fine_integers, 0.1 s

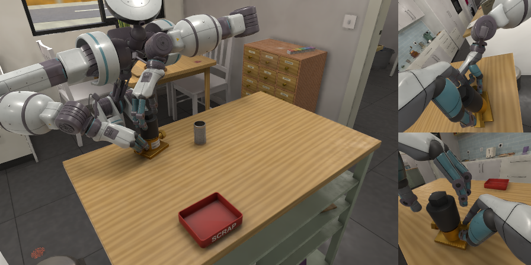R 568 -296 896, -13 63 -76, 98 20 -1, 5, tips 22 41 153, 23 78 154, 9 55 78. L 558 -245 992, 1 1 -100, -50 87 0, 97, tips 21 1 153, 30 -117 155, 5 -116 155. Camera 1337 -715 1463, -63 58 -52, 69 72 -3
56767,-29628,89612,-16063,-19597,-5811,536,2196,4116,15267,2338,7846,15419,859,5536,7844,55759,-24541,99216,-8120,30216,71,9706,2101,87,15335,3020,-11670,15494,545,-11649,15469

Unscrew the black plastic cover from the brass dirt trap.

56776,-29633,89639,-16049,-19605,-5794,0,2644,7510,13792,3055,4201,13748,859,5548,7849,55894,-24499,99146,-3391,31241,-57,9705,2140,100,15328,3019,-11748,15493,545,-11669,15470
